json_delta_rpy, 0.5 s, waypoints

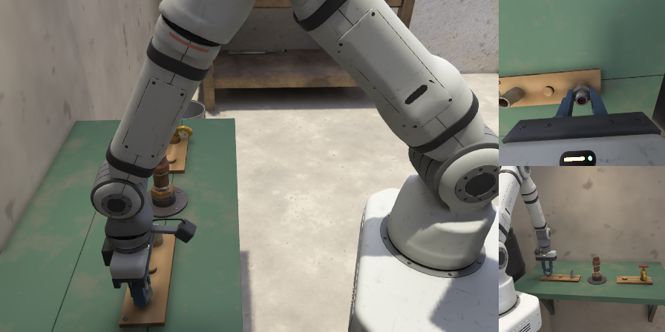R 516 173 47, 1 0 -100, -32 95 0, 30. Base. Camera 211 578 647, 22 -78 -58, -96 -28 1

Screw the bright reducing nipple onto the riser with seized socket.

{"arm": {"position": {"x": 15.9, "y": -49.9, "z": 63.8}, "rotation": {"roll": 0.0, "pitch": 0.3, "yaw": 35.1}, "grip": 0.15}, "base": {"forward": 0.1, "left": 0.0, "turn_left": 0.0}}
